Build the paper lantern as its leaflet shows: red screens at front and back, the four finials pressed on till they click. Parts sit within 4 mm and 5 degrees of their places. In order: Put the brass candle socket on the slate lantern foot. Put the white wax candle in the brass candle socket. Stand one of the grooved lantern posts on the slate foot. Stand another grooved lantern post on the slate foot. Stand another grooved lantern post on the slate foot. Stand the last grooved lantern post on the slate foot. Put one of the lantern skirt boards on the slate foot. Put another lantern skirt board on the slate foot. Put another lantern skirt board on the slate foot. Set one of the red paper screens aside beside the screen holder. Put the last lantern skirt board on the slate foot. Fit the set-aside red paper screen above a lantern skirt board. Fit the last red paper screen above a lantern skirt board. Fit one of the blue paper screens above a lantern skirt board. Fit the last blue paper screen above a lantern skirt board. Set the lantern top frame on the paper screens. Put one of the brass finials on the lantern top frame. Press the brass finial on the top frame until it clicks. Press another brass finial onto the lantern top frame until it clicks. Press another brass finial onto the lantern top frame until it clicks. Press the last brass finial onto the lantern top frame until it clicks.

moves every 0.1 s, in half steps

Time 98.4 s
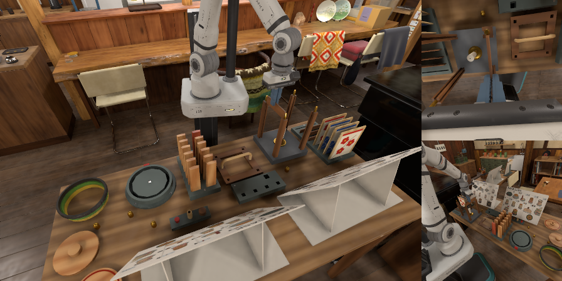C542 R563610423500600500405500468003e510495475

hold
hold
R500522500500500500509
R500548500
R500568500
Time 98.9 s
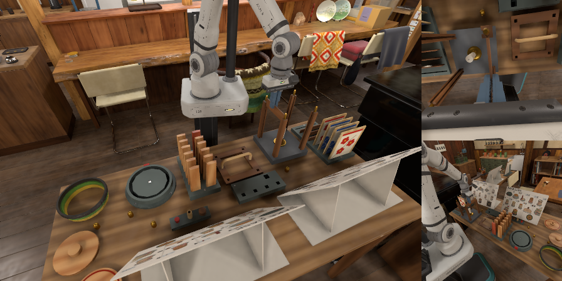C542 R563615423500600500405500468003e513496473

R500576500
R499578502
R500576500499500502500
R500576500496500511500
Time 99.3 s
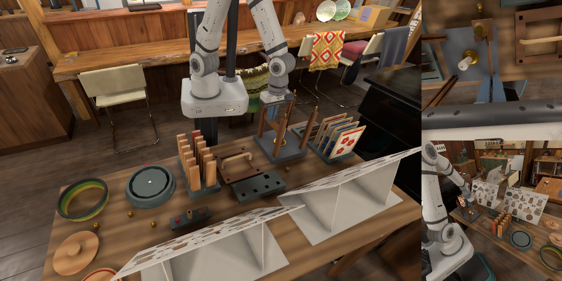C542 R562631423499600500405500468004e522500464

R500574500493500519500
R500570500492500516500
R497570501495500509509
R496572500
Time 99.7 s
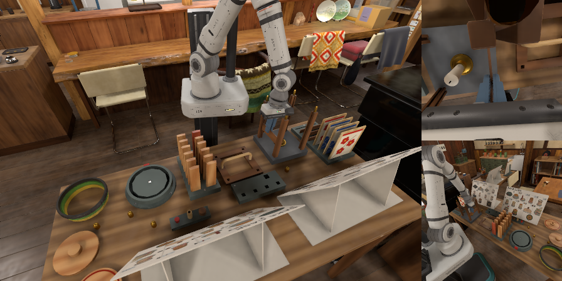C542 R563646423490599496406489468004e534508457

R498570499
R500556500
R497538501
R497520501
